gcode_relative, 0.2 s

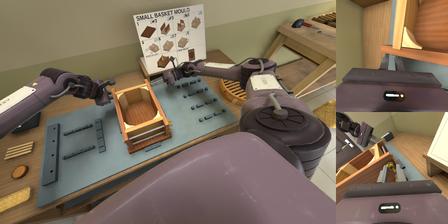R 607 -281 128, 34 91 -25, 83 -41 -37, 23. L 652 -48 131, 43 -35 -83, -85 16 -50, 16. Base. Head -35 56. Camera 115 -43 638, 46 -32 -83, -57 -82 0

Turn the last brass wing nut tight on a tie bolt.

T1 G91 G1 X-0.3 Y0.2 Z0.4 A7.2 B22.6 C-4.8 S22.7
T2 G91 G1 X0.0 Y0.0 Z0.0 A0.0 B0.0 C0.0 S0.0
